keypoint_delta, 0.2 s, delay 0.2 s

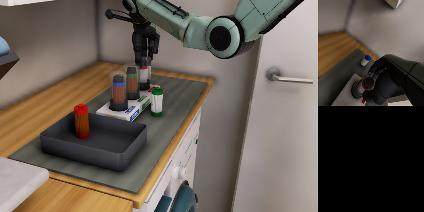R -45 324 1127, 0 100 0, 31 0 95, 49, tips 19 21 149, 30 89 150, 8 89 149, -14 51 67. Camera 474, 2 41 91, 100 -4 0

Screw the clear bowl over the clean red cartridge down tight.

R497500500487501526515500475t504510499i499495500m500497499r500500501
